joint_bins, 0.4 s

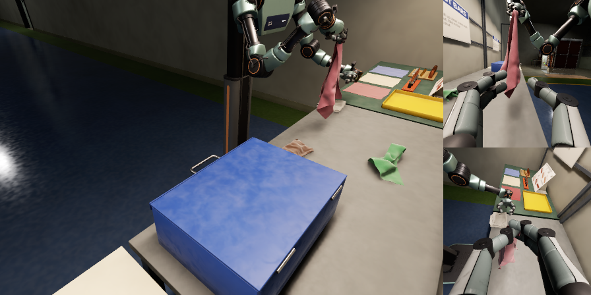R joints 29 15 114 80 -103 37, 492 -94 1257, 11 86 -50, 97 1 24, 0, tips 0 -4 145, 12 -5 143, -12 2 147. L joints 17 17 54 114 -103 -17, 473 163 1028, 0 -98 17, -100 0 0, 34, tips 0 26 146, 12 -25 147, -12 -25 147. Torso joints 849. Base. Camera 888 -1325 1458, -55 64 -54, 76 65 0

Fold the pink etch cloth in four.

127 127 130 127 129 80 0 128 128 128 128 128 128 128 128 128 129 124 126 124 129 126 71 128 128 128 128 128 128 128 128 128 128 128 128 128
